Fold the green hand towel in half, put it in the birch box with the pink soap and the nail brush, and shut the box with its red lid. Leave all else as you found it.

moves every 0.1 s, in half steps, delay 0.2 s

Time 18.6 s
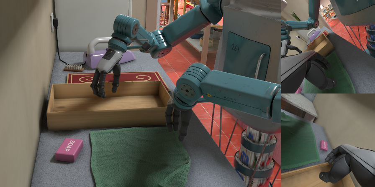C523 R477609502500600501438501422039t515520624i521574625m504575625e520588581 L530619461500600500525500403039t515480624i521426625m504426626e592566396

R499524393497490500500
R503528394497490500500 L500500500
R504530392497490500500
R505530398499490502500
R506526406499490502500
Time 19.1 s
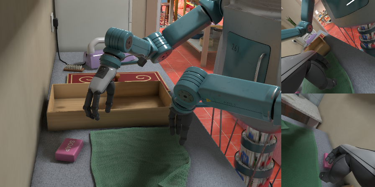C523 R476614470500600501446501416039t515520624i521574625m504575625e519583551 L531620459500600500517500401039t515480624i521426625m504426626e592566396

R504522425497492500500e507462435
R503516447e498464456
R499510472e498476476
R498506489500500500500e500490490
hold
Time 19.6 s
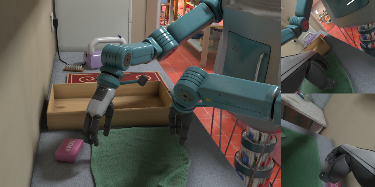C523 R477619451500600501452500412039t515520624i521574625m504575625e521576536 L531620459500600500517500401039t515480624i521426625m504426626e592566396

hold
R499500502498500499500
hold
R500504500 L501504498
R502518497 L504518498
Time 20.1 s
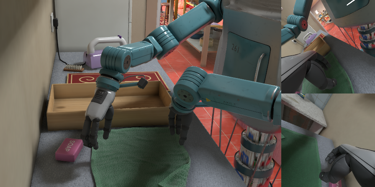C523 R477620449500600500453500412039t515520624i521574625m504575625e520574535 L531620459500600500517500401039t515480624i521426625m504426626e592566396

R505532496e500500500 L507532498
R505542496e500498500 L507542498
R502544497e501498496 L507544498
R504542498e503500492 L506542499
R501534498e502498494 L503534500
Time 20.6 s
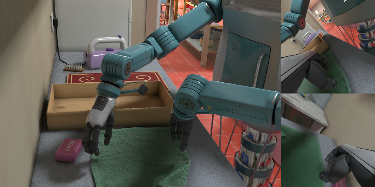C523 R477626449500600500453500412039t515520624i521574625m504575625e521574534 L532626458500600500517500401039t515480624i521426625m504426626e593568397

R500528500e503498492 L500530500
R500524500e505500494 L500526500
R500514500
L500504500
L500502500497500500500
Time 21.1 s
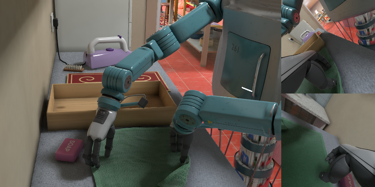C523 R478635448500600500453500412039t515520624i521574625m504575625e522574533 L533635458500600501517500401039t515480624i521426625m504426626e593572398

R500502500t500499500
Li500499500m500499500
hold
Lt500501501
R500504500t500499501i500501501 L500504500
R500506500 L500508500
R500506500 Lt501501500
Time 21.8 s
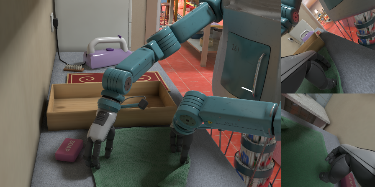C523 R478635448500600500453500412040t515519624i521574625m504575625e522574532 L533635458500600500517500401039t515481625i521426625m504426625e593572398

hold
Rm500500501 Li500498500
Rt500499500
Rt500501500i500499500m500499501 Lt501499500
Rt500506500i500493500m500494500e496496502 Lt500494500i500503501m500504501
R502504501
R503504502t500507500i500493500m500494500 Li500504500m500505500
Rt500506500i500493500m500494500e496496505 L500506497t500495500i500506500m500506500
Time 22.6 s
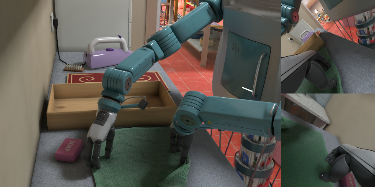C523 R478635448500600500453500412037t515520625i521572626m504573626e522574532 L533636458499600500517500401038t515480625i521427625m504427625e593573398

R503504500t500507500i500493500m500494500 Lt500495500i500506500m500506500
R502506501t500507499i500492499m500494499 Lt500495500i500506500m500505500
R503506502t500507499i500492499m500494499e494496505 Lt500494500i500506500m500506500
R503504502t500507499i500493499m500495500e492492507 Lt500494500i500506500m500506500
R502504501i500494500m500496501e494494505 Lt500494500i500506500m500506500
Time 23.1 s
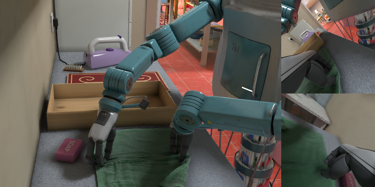C523 R479635448500600500453500412018t515529625i521561626m504563625e521573533 L533635459499600500517500401024t515473625i521433626m504435626e593572398

R503504500t500505500i500495500m500496500e496496505 Lt500494500i500507500m500506500
R504504501t500505500i500495500m500495500e496496505 Lt500494500i500507500m500506500
Rt500505500i500494499m500495500e496496505 Lt500493499i500507499m500506499
Rt500507499i500493498m500495500 Lt500493499i500507499m500506499
Rt500503499m500494499 Lt500493499i500507499m500506499
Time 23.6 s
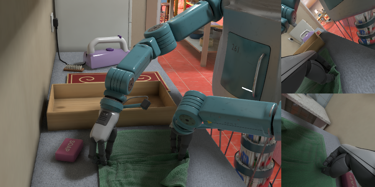C523 R480635449500600500453500412005t515535625i521553626m504556625e519571534 L532635459499600500517500401007t515465625i521443626m504443626e593572398

Ri500497499m500493499 Lt500498499m500505500
Rt501512497i499493498m500496498 Li500501499m500506500
Rt502526491i498485494m501493496 Lt501487496i499507497m500503498
Rt504537483i497477488m501490493 Lt503473491i498515494m500506496
Rt505539481i497475487m501488493 Lt505462483i498523489m501510493
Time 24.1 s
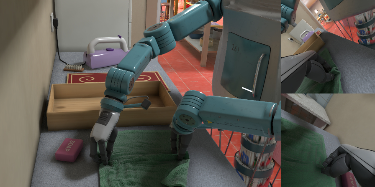C523 R480635449500600500453500412003t515534625i522552626m504552626e519571535 L533635459499600500517500401002t515465625i521447626m504449626e593573398

Rm501487493 Lt505461481i498525488
Li499525487m501511493
Ri497475487 Lm500512493
R500494500 L503496500e500490497
R500478500 L503480500
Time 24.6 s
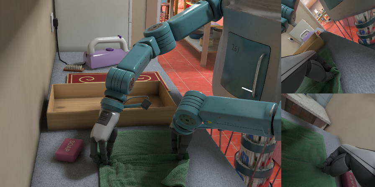C523 R480635449500600500453500412001t515536625i521551626m505553626e519571535 L532635458499600500517500401000t515462625i521448626m506448625e593573398

R500460500 L501462498
R502450501 L500450500
R499454502 L500454500
R500466500 L500466500
R500480500 L500480500
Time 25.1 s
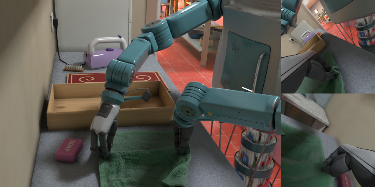C523 R480628449500600500453500412001t515536625i522551626m505553626e516568537 L533628458500600499517499401000t515462625i522448626m508448625e593569397

hold
hold
hold
hold
hold
hold
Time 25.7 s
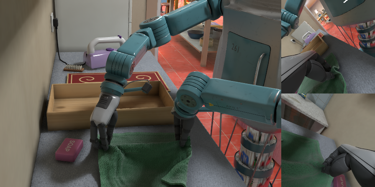C523 R480623449500600500453500412001t515536625i522551626m505553626e515566538 L533624458500600499517499401000t515462625i522448626m508448625e593567396

R500502497
hold
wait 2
R498480506 L498482506
R495460514 L497460513
R491434521e474468531 L497436520502502501500
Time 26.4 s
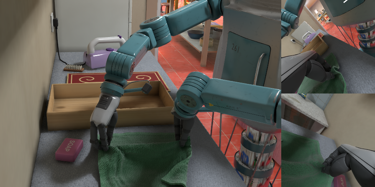C523 R480624449500600500453500412001t515536625i522551626m505553626e515566538 L533624458500600499517499401000t515462625i522448626m508448625e593567396

R491418526e470458535 L497418528e483466499
R490406530 L494404531502500501500e478458499
R489400532 L494400531503500502500e476456502
R490404530 L495406529
R491416526 L495418526502500501500
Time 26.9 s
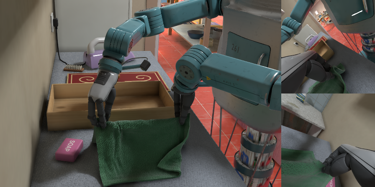C523 R478603455500600500453500412001t515536625i522551626m505553626e508555547 L531603465498600501517501401000t515462625i522448626m508448625e588557396

R490436520 L497438520
R495456514 L499458514
R498478506 L500478507
hold
L500500500
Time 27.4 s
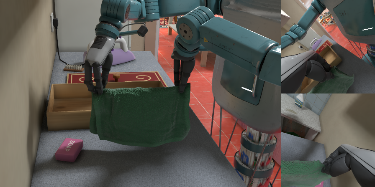C523 R476586460500600500453500412001t515536625i522551626m505553626e506549551 L531587470498600501517502401000t515462625i522448626m508448625e584551397

R498500499
hold
hold
hold
hold
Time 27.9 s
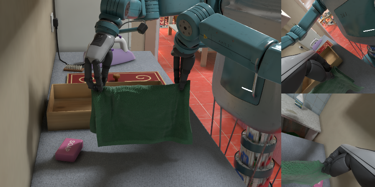C523 R476586460500600500453500412001t515536625i522551626m505553626e506548551 L530586471498600502517502401000t515462625i522448626m508448625e583551397

hold
hold
hold
hold
hold
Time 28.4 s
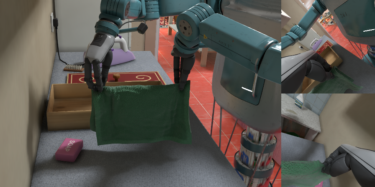C523 R476586460500600500453500412001t515536625i522551626m505553626e506548551 L530586470498600502517502401000t515462625i522448626m508448625e583551397

hold
hold
hold
hold
hold
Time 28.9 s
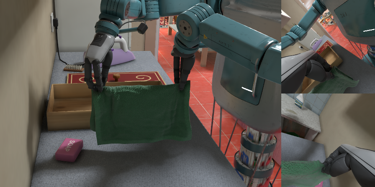C523 R476586460500600500453500412001t515536625i522551626m505553626e506548551 L530586470498600502517502401000t515462625i522448626m508448625e583551397

hold
hold
hold
hold
hold
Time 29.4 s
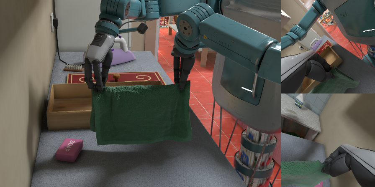C523 R476586460500600500453500412001t515536625i522551626m505553626e506548551 L530586470498600502517502401000t515462625i522448626m508448625e583551397

hold
hold
hold
hold
R497502520 L497502520503500502500
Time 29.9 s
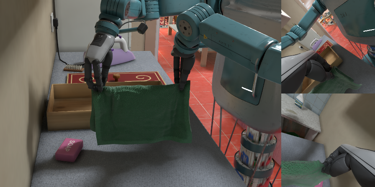C523 R476586460500600500453500412001t515536625i522551626m505553626e506548551 L530586470498600502517502401000t515462625i522448626m508448625e583551397

R492504544 L493504542505500504500
R487508570 L488508569504500505500
R482512589e490508586 L486510587505500506500e456504537
R482514602e493508598 L486512600507500508500e450504545
R480512608e501508601 L484512606507500510500
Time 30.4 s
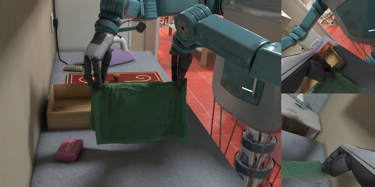C523 R474586468500600500452500412001t515536625i522551626m505553626e504550559 L529587479495600504517505401000t515462625i522448626m508448626e579552401

R481518611 L483516608507500510500
R481522611 L483520608508500509500
R481528607 L484528606508500509500
R482532602 L484532601510500510500
R484540596 L486538595510500510500
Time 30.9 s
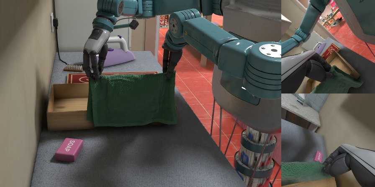C523 R469591496500600500452500412001t515536625i522551626m505553626e505552585 L524591506488599510516511402000t515462625i522448626m508448626e565555415

R484546593 L486544590508500509500
R484550591e531506564 L488550589507500510500
R483552588 L486552587507498510500
R485554582 L488554582508500509500
R489558574 L490558573508500509500
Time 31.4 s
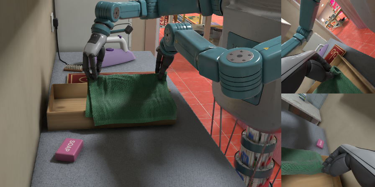C523 R464603524500600500453500412001t515536625i522551626m505553626e514556607 L519603534479596517514520403000t515462625i522448626m508448626e557566437

R490554556 L490554556507500508500
R492550540 L494552541e504526538
R494548528 L495550529e504520531
R496550522 L495552524
R497552518 L497552518e517534528
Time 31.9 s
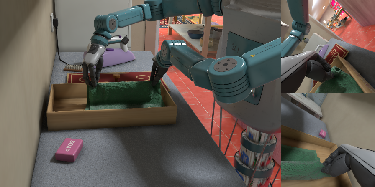C523 R461616539500600500453500412001t515536625i522551626m505553626e518559613 L517615548475594521513525404000t515462625i522448626m508448626e557573448

R499554514 L497554513e522544524
R499548512 L499548512e519534522
R497538510 L498540509
R498522506 L498522506
hold
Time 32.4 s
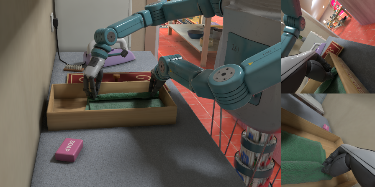C523 R461629543501600500453500412001t515536625i522551626m505553626e520564614 L516629553475594522513525404000t515462625i522448626m508448626e561582456

hold
hold
Rt504534483i497478489m500489493 Lt504466483i497521489m497510494
Rt502518493i499492496m499499497 Lt502483492i498507496m497502497
Rt500499498i499509499m498510499 Lt500503498i499492499m498490499
Rt500491500i499511499m498512500 Lt501511500i500484501m499487500
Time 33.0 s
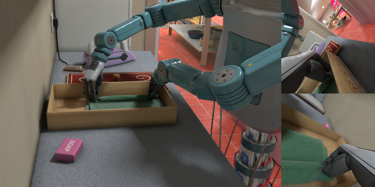C523 R460632544500600500453500412001t515536625i522551626m506553626e520564613 L515632554474594522513525404000t515462625i522448626m507448626e561583457

Rt500489500i499515499m499512500 Lt501513501i500486500m499486501
Rt500490500i500513499m500509500 Lt501510501m499492501
Rt500497500i500510500 L500500500t500504500i500499499m499498500
Ri500506500
Rt500503500i500506500m500503500 Lm500501500
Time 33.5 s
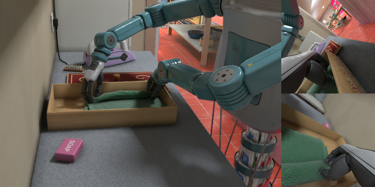C523 R460632544500600500453500412026t515526624i521568624m504568625e520564613 L515632554474594522513525404025t515473625i521432625m504433625e561583457

Rt500510498i500497500m500499500 Li500501500
Rt501517496i500490499m500495499
Rt502523492i500484497m500492498
Ri500487497
Rt501507498i500494499m500496500
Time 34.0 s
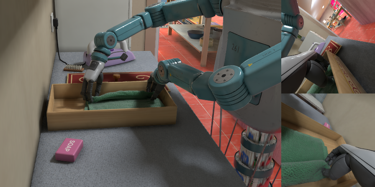C523 R460632544500600500453500412017t516535623i521569624m504567624e520564613 L515632554474594522513525404024t515473624i521433625m504433625e561583457

Rt500500501i500498500m500499501
R500492500t500498501i500499500m500501501 L500490500t501507500i500494500m500494500
R500478500t499490503i500504501m500505501 L500472500t501508500
R500460500t499481503i500508501m500509501 L500452500
R500446500t499480503i500509501m500509501 L500436500t500501500
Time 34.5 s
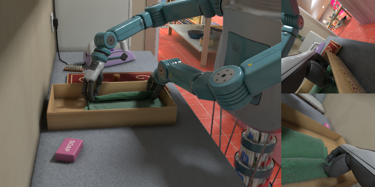C523 R460631544501600500453500412004t516543621i521562624m504562624e520564614 L515630554474594522513525404031t515476624i521431625m504430625e561582456

R500438500 L500440500
R500438500i500503501 L500460500
R500446500 L500480500
R498460499 L500492500
R498476499
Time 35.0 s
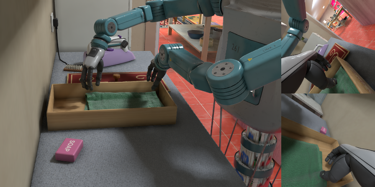C523 R460618544500600500452500412034t515523624i521572625m504572625e520559616 L516618554474594521513525404037t516479624i521428625m504428625e558577455

hold
hold
hold
B500499504
B498496516
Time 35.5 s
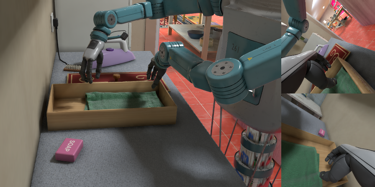C523 R460612544500600500453500412035t515522624i521572626m504572625e520557616 L516617554474594521513525404036t516479624i521428625m504428625e558577455

B497492532
B495488547
B494485558
B494484565
B494483567
